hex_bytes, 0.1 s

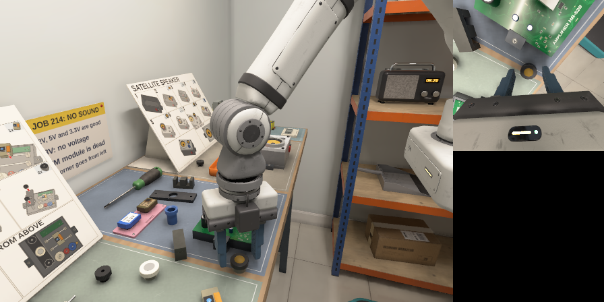R 18 326 365, 0 100 -1, 96 0 29, 50. Base. Camera 357, 0 35 94, 100 1 0

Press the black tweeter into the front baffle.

8097FB8198008008008B7800800800
